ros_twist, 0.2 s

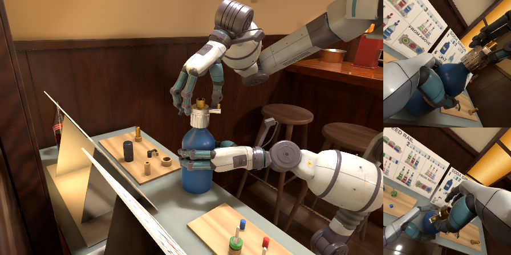R 571 -245 273, 0 -1 -100, 97 22 0, 69, tips 33 16 153, 34 106 155, 4 105 154. L 573 -255 126, 45 -87 -18, -89 -46 -1, 84, tips 22 -8 153, 31 -111 155, 7 -112 155. Base. Camera 845 368 498, -35 -85 -40, -93 36 3

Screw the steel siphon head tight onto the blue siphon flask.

right_twist: {linear: {x: -0.005, y: -0.001, z: 0.125}, angular: {x: 0.02, y: 0.02, z: 0.04}}
right_gripper: {position: 0.072}
right_thumb: {thumb_x: -0.017, thumb_y: -0.021, thumb_z: 0.000}
right_index: {index_x: 0.000, index_y: 0.000, index_z: 0.000}
right_middle: {middle_x: 0.029, middle_y: 0.008, middle_z: -0.001}
left_twist: {linear: {x: 0.000, y: 0.000, z: 0.000}, angular: {x: 0.00, y: 0.00, z: 0.00}}
left_gripper: {position: 0.069}
left_thumb: {thumb_x: 0.000, thumb_y: 0.000, thumb_z: 0.000}
left_index: {index_x: 0.000, index_y: 0.000, index_z: 0.000}
left_middle: {middle_x: -0.007, middle_y: -0.001, middle_z: -0.002}
cmd_vel: {linear: {x: 0.000, y: 0.000}, angular: {z: 0.00}}
